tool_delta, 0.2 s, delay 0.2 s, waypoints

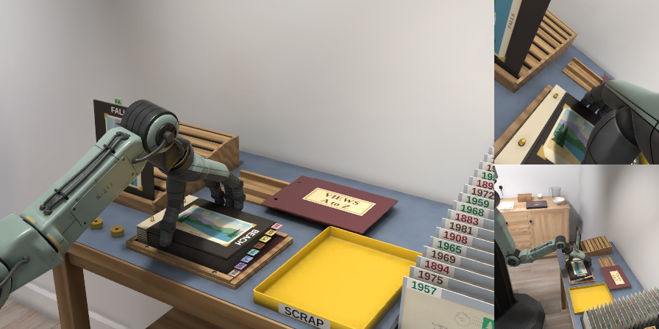R -101 624 1149, 0 100 1, 56 -1 83, 115, tips 21 -27 140, 27 138 142, 5 138 144, -16 138 139. Base. Camera 666, -1 41 91, 100 2 0

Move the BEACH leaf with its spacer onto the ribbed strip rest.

R500500490500500501500t498504501i500491504m500494502r500498501 B500500500
